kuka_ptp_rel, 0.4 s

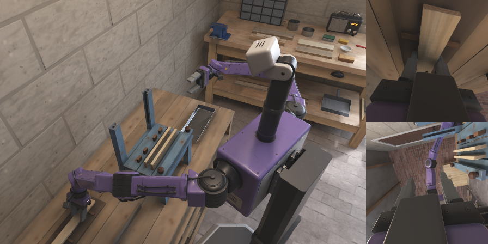R joints 95 58 79 89 27 -77 15, 529 -125 409, -10 100 0, -1 0 -100, 56. L joints 87 42 41 43 -54 -73 -47, 549 570 32, -13 35 -93, -94 -35 0, 39. Torso joints 780. Base. Camera -212 657 1196, 51 -51 -69, -70 -71 0

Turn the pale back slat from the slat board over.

R: PTP_REL {A1 0.16, A2 -3.31, A3 -1.69, A4 -1.66, A5 0.15, A6 -0.22, A7 12.02}
L: PTP_REL {A1 18.90, A2 10.19, A3 -4.82, A4 24.87, A5 -6.56, A6 -7.74, A7 13.56}
L: GRIP(29.1)
SET_torso({t1 2.1})
